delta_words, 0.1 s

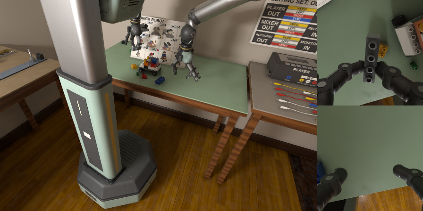R 164 484 899, 0 100 0, 84 0 -54, 60, tips 0 -39 145, 23 99 132, 0 38 146, -23 103 129. L -124 423 1117, -3 100 5, 63 5 -78, 9, tips 0 14 144, 23 -78 145, 0 -12 146, -23 -78 145. Base. Camera 1299, 4 63 78, 100 -7 0

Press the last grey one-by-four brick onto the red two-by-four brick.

R right 0 open 1t500500500i500504496m500500500r500499500 L right 29 near 31 cw 19 close 9t500476488i500500500m500535478r500499500 B500500500
